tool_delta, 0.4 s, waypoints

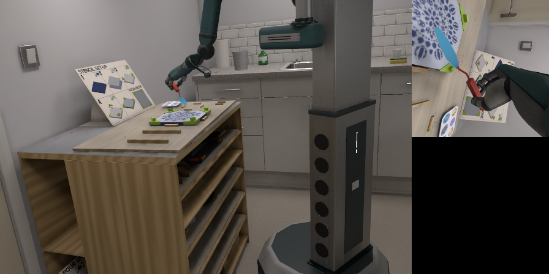R -169 236 1709, -30 67 68, -91 1 -42, 13, tips 15 33 124, 24 61 125, 6 60 126. Base. Camera 1227, -3 28 96, 100 9 0

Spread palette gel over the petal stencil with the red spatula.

R573509473500518499487t500518494i499493498m500488495 B500500500
